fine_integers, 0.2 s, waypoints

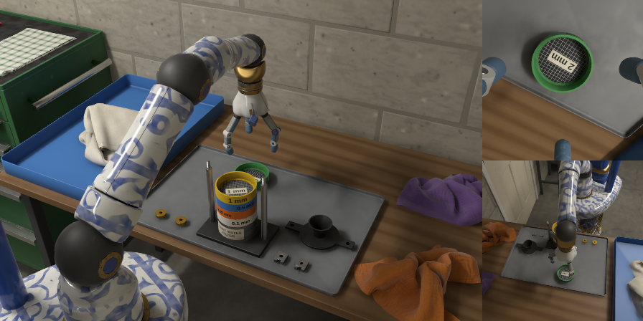R 592 235 134, -1 0 -100, -44 90 0, 109, tips 0 -63 147, 54 31 147, -55 31 147. Base. Camera -129 -690 912, 49 65 -58, 79 -61 -3
59164,23511,13376,6988,-30509,36,10947,0,-6265,14665,5406,3134,14662,-5466,3149,14689,0,0,0

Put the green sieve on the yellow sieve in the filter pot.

59473,23861,8965,7856,-30402,25,10994,0,-6321,14659,5482,3085,14644,-5455,3096,14669,9,3,0
